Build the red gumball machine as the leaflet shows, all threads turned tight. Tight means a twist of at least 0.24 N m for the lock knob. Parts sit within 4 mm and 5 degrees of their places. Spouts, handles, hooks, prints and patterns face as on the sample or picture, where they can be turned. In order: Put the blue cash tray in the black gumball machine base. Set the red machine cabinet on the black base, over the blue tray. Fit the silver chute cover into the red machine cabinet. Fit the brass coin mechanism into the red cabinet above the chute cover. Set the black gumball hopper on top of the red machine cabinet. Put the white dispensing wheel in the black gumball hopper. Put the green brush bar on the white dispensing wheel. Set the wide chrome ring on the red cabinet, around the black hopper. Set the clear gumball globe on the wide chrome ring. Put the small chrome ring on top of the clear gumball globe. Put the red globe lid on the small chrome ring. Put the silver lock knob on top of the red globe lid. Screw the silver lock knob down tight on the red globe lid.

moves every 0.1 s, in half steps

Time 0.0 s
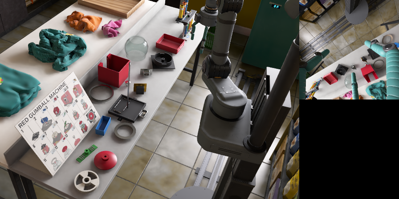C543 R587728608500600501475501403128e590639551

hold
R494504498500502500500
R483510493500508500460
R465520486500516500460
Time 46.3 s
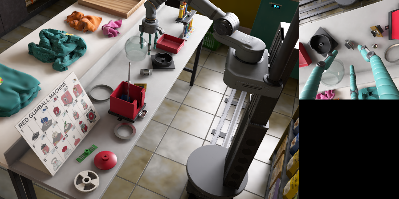C543 R520789682501600500507500400079e557677656

hold
hold
hold
R500502500
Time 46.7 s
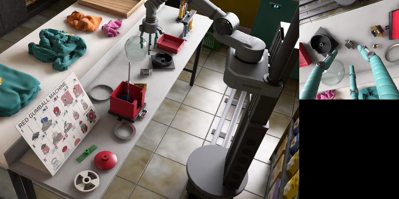C543 R520789682501600500507500400079e557677656

R501512502e500512500
R501526502e500526500
R501540498e500538500
R499548498e499546502
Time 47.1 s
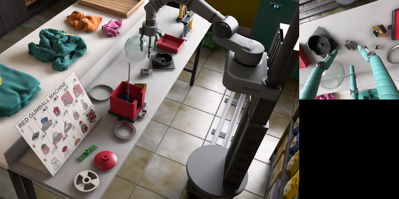C543 R520796682501600500507499400079e557682656

R500552500e498550501
R499546502e500546500
R498544499e500544500
R500540500e500540500
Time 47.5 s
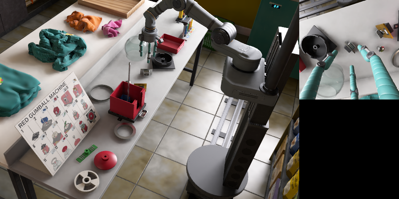C543 R520806682501600500507500400079e557693657

R500538500e500538500
R500540500e500538500
R500538500e500538500
R500538500e500538500
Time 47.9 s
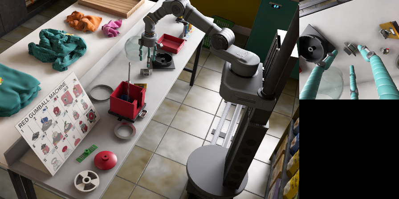C543 R520814682500600500507500400079e557701657

R500536500e500536500
R500528500e502530499
R500514500e503518497
hold
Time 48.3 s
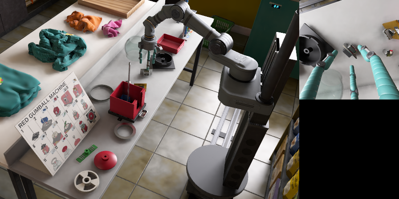C543 R520819682500600500507500400079e557707656

hold
hold
hold
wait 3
R498508501500498500500
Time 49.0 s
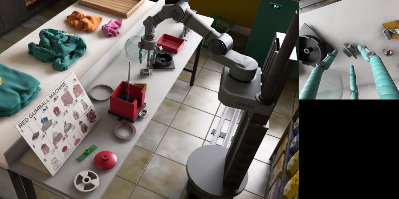C543 R520819682500600500507500400079e557707656

R498520501500496500500
R498536499500496500500
R496548499502496501500
R498554499
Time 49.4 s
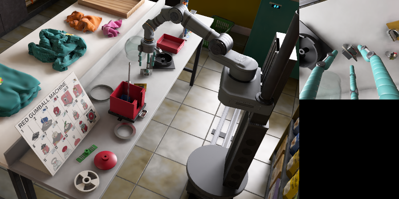C543 R520826682501600500510500401079e555713657

R500552500
R499538502499500502500
R499526502
R499512502
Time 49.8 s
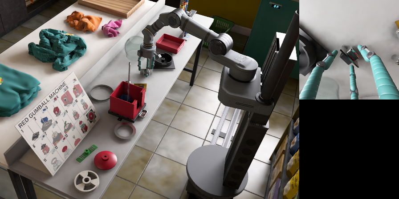C543 R519834682500600500510500401079e554719658

hold
hold
R501500498500500500462
R500500500
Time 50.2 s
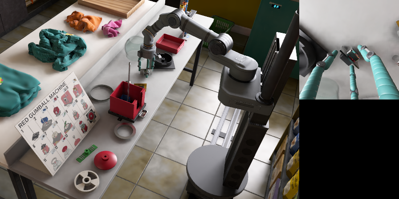C543 R520835682500600500510500401077e554720658

hold
hold
hold
hold
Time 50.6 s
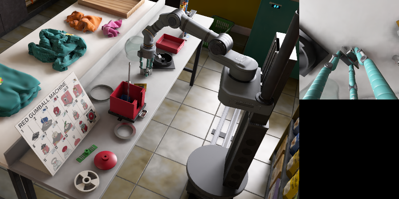C543 R519835682500600500510500401053e554720658

hold
hold
hold
hold
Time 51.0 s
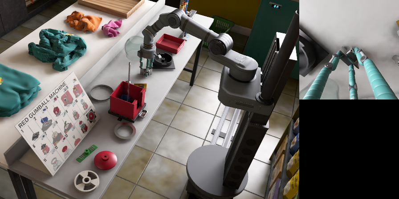C543 R519835682500600500510500401052e554720658

hold
hold
R500488500
R501474496500498500500
R507450483500490500500
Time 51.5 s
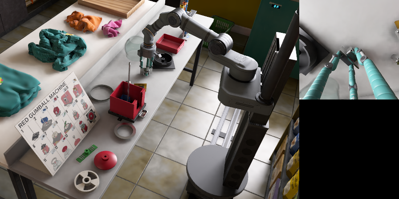C543 R519832682500600500511500401052e555717658

R512434464500482500500
R511424439501474498500
R506424414499470498500
R500430398499468498500
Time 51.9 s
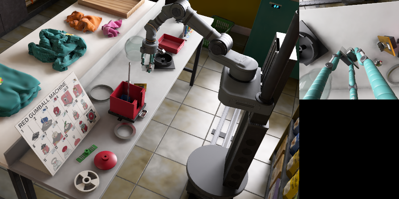C543 R521817670499600501528501404052e556699649

R498438391499468498500
R494446390499466498500
R493450388499466498500
R489454385499466498500
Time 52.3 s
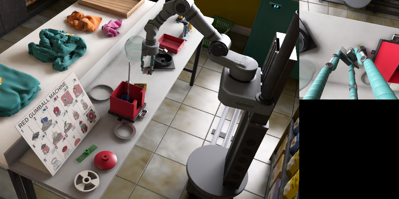C543 R521805647499600501550501414052e558686633

R488456384499468498500
R488458384499468498500
R488460384498468499500
R486466383498466499500
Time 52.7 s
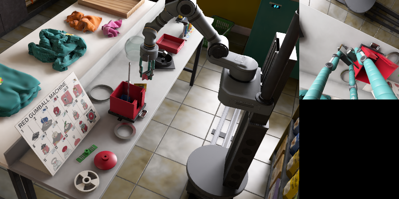C543 R518795622500600501570501428052e559679616

R486472383498468499500
R479480386498468499500
R477492393498470499500
R473512413500474500500
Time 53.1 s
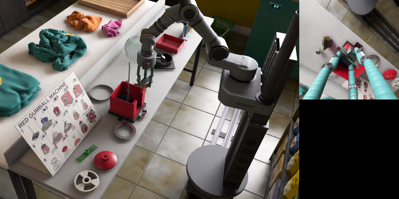C543 R514791598500600500585500447052e558677601

R475528437500480500500
R479532463498484499500
R487528486498490501500
R494516498
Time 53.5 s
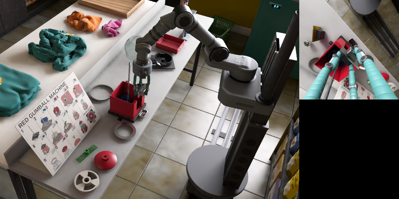C543 R510797588501600500591499458052e552683595

hold
hold
hold
hold
hold
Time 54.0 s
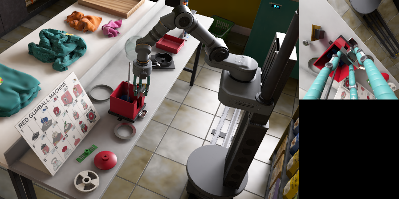C543 R510798588500600500591500458052e552683595

hold
R492500498500498500500
R486500498
R486506498
R490510499
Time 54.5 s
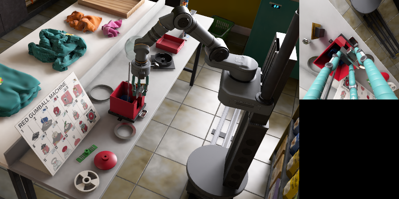C543 R508798588501600500591499459052e551684595

R496508499
R498502499
hold
hold
R500502500
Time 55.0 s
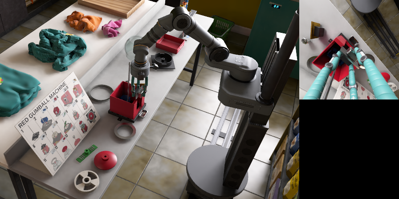C543 R507799588500600500591500458052e550685595

R500506500
R500508500
R500508500
R500506500
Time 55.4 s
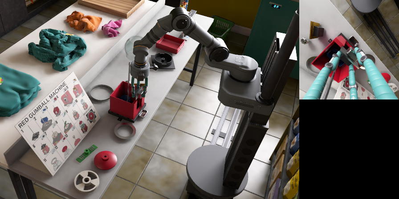C543 R507801588500600500591500459052e550686595

hold
hold
hold
R500510500
R500522500
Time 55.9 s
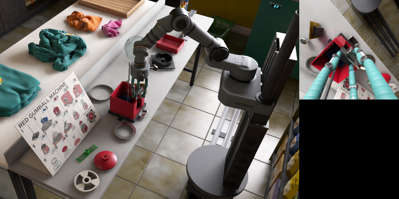C543 R507802588500600500591500459052e549687595

R500542500
R500558500
R500568500
R500568500
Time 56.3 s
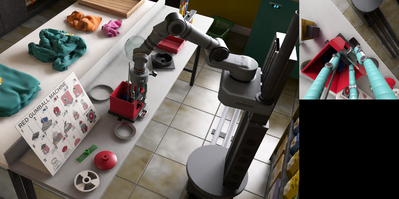C543 R507813588501600500591499458052e544694594

R500566500
R500560500
R500546500
R500528500
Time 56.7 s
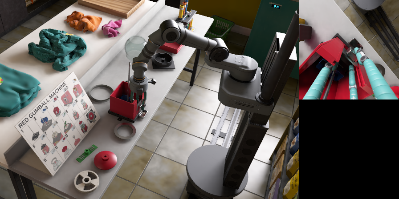C543 R507826588501600500591499458052e540703593

R500512500
hold
hold
hold
R500502500
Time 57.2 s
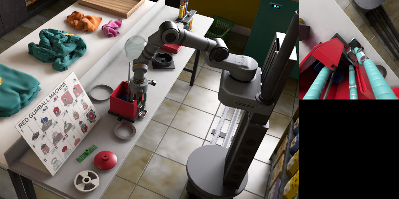C543 R507828588500600500591500458052e539704593

R500504500
R500506500
R500508500
R500506500
